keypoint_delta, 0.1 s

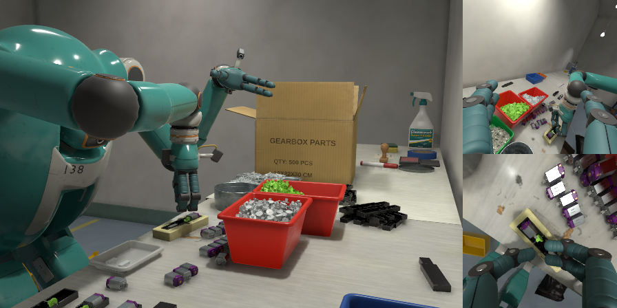R -102 271 949, -3 100 2, 34 3 -94, 12, tips 0 -15 129, 12 14 131, -12 14 131. L 27 0 1153, 21 7 -97, -94 -27 -22, 126, tips 0 75 145, 12 -74 147, -12 -74 147. Camera 316, 0 16 99, 100 0 0

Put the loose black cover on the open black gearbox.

R498495500511500500513498491t500500500i500500500m500499500 L500500500
